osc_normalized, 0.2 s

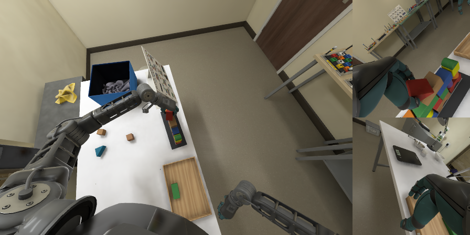R 88 -301 113, 1 0 -100, -98 17 -1, 60, tips 15 9 125, 23 84 125, 6 85 125, -10 40 65. L 481 142 230, 0 -1 -100, -24 97 -1, 37, tips 15 -18 124, 24 -71 125, 6 -71 126, -11 -43 56. Base. Head 17 69. Camera 213 17 904, 35 11 -93, 30 -95 0

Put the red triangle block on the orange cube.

[0.000, 0.000, 0.000, 0.000, 0.000, 0.000, -0.26, 0.000, 0.000, 0.000, 0.000, 0.000, 0.000, 0.000, 0.000, 0.000, 0.000, 0.000, 0.000, 0.146, 0.108, 0.000, 0.001, -0.009, 0.233, 0.53, 0.000, 0.011, 0.006, 0.000, 0.000, 0.000, 0.000, 0.000, 0.000, 0.000, 0.000, 0.000, 0.000, 0.000, 0.000, 0.000, 0.000]
